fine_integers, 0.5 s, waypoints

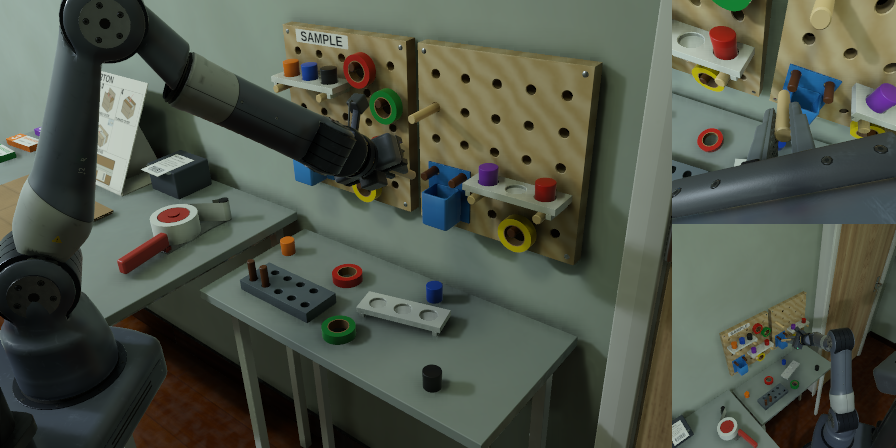R 434 -450 305, 78 -34 -52, -11 -90 43, 15. Camera -618 -588 793, 85 20 -48, 19 -98 -8
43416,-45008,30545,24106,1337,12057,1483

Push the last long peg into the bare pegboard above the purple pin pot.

41068,-54635,36470,19573,280,14991,12
